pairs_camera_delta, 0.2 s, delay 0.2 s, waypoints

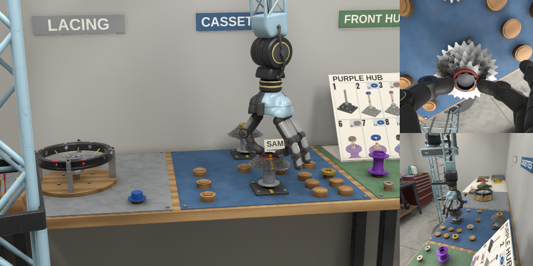R 188 59 1378, 1 97 24, 84 12 -52, 34, tips 0 -31 158, 30 94 176, 0 27 160, -30 95 176. Base. Camera 489, -2 -97 -24

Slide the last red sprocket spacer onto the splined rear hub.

position x=+0 y=+2 z=+1 rotation rx=+0.0 ry=+0.4 rz=+0.0 grip=+1 thumb thumb_x=+0 thumb_y=-1 thumb_z=+0 index index_x=+0 index_y=+0 index_z=+0 middle middle_x=+0 middle_y=+1 middle_z=+0 ring ring_x=+0 ring_y=+1 ring_z=-1 | base forward=+0 left=+0 turn_left=+0.0
